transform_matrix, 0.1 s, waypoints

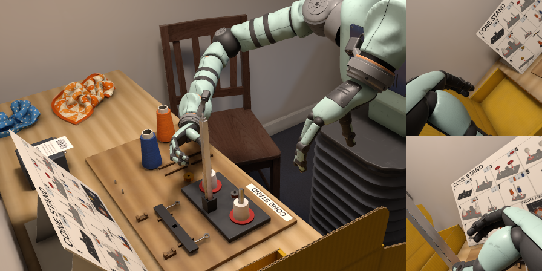R 559 -86 159, -3 99 -17, 100 3 2, 41, tips 13 12 104, 20 65 106, 6 65 105. L 500 268 360, 0 0 -100, -100 0 0, 81, tips 13 10 103, 18 -89 104, 3 -90 105. Base. Camera 892 671 747, -36 -76 -54, -88 46 -6
right matrix: -0.029 0.999 -0.030 0.559 0.166 0.034 0.985 -0.086 0.986 0.024 -0.167 0.159; gripper: 0.041; thumb: 0.013 0.012 0.104; index: 0.020 0.065 0.106; middle: 0.006 0.065 0.105
left matrix: 0.001 -1.000 -0.002 0.500 -1.000 -0.001 0.001 0.268 -0.001 0.002 -1.000 0.360; gripper: 0.081; thumb: 0.013 0.010 0.103; index: 0.018 -0.089 0.104; middle: 0.003 -0.090 0.105
base: 0.000 0.000 0.000

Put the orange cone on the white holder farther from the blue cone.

right matrix: -0.028 0.999 -0.033 0.560 0.164 0.038 0.986 -0.105 0.986 0.022 -0.165 0.171; thumb: 0.013 0.012 0.105; middle: 0.005 0.065 0.105
left matrix: 0.001 -1.000 -0.001 0.500 -1.000 -0.001 -0.001 0.269 0.001 0.001 -1.000 0.360
base: 0.000 0.001 0.000
